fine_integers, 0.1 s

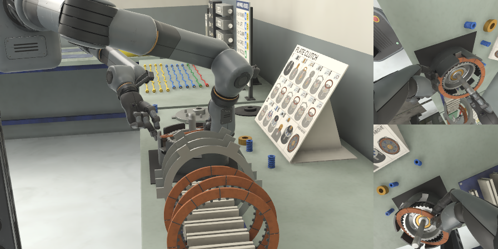R 469 -285 123, -19 90 -39, 10 -38 -92, 0, tips 16 40 123, 24 54 125, 6 54 124, -14 43 57. L 359 -134 123, 19 -98 7, -1 7 100, 0, tips 35 -78 95, 30 -110 120, 6 -40 65, -13 -38 59. Base. Camera 65 -1381 493, 29 91 -29, 95 -31 -4
46911,-28484,12294,-19646,-2275,1266,0,1629,4010,12311,2407,5374,12489,560,5405,12401,-1355,4281,5672,35864,-13437,12271,14930,1523,1503,0,3548,-7755,9478,2956,-11033,12041,560,-4027,6461,-1304,-3771,5905,0,0,0

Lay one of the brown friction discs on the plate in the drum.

46996,-28795,11832,-21288,-2538,1020,0,2447,7908,10009,2206,3067,11293,560,3792,11434,-1347,4289,5674,35855,-13495,12281,14941,1521,1507,0,3518,-7729,9506,2953,-10813,12077,560,-4029,6451,-1283,-3775,5895,2,-1,-4
